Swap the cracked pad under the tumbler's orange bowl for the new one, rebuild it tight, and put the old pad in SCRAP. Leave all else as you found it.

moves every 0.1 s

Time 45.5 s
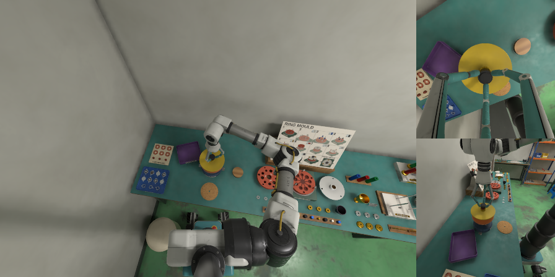C561 R505754362500600500550500414033t500477699i519511699m481512699e588684330

R499499499500430500500
R499499499500430500500
R499498499500430500500
R499498499500430500500
R499498499500429500500
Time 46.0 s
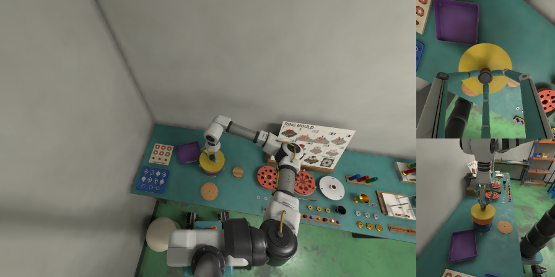C561 R505754362500600500600500495033t500477699i519511699m481512699e588679331

R499498499500429500500
R499499499500429500500
R499499499500430500500m517487494
R499499498500430500500
R499498498500430500500
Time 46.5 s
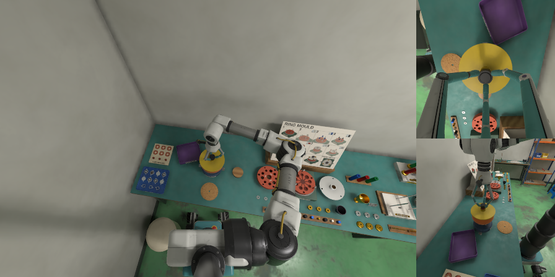C561 R505754362500600500558500581033t500477699i519511699m481512699e588675332

R499498498500430500500
R499498498500429500500
R499498499500429500500
R499499499500429499500
R499499499500433499500
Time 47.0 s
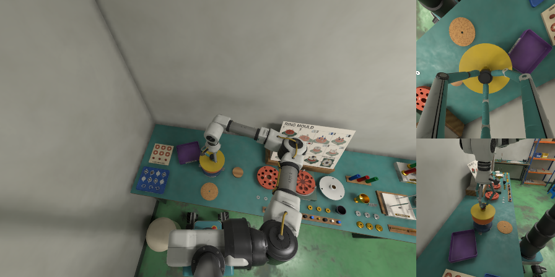C561 R505754362500600500472500596033t500477699i519511699m480512699e589671333

R499499499500452499500
hold
R500499499500490500500
Rt500508498i489494497m513490495
hold
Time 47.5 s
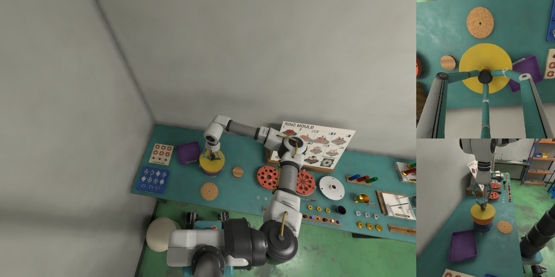C561 R505754362500600500427500569033t500477699i519512699m480512699e589670333

hold
R500489497500505500500
R504481494500510500500
R515481483500514500500
R527491470500515500500
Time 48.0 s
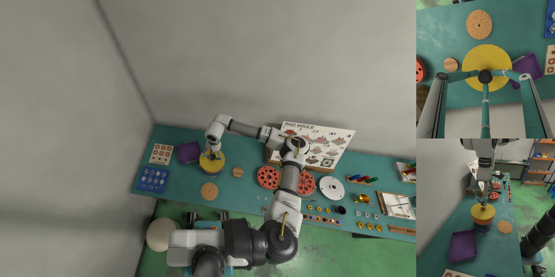C561 R507750360500600500433500575033t500476699i519512699m480511699e591668333

R538506460500515500500
R543519456499515500500
R543530455499515500500
R541537457499515499500
R537544460499515499500
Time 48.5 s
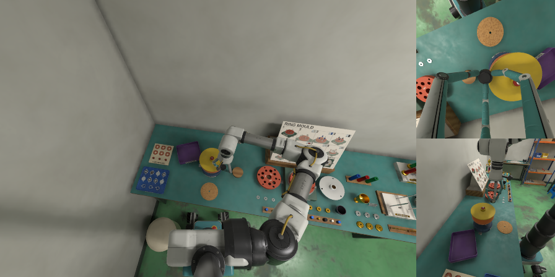C561 R523757344500600500451500587033t500476699i519511699m480511699e608672321

R532550465500515499500
R525556472500515500500
R519560479500515500500
R512561486500515500500
R506559492500515500500
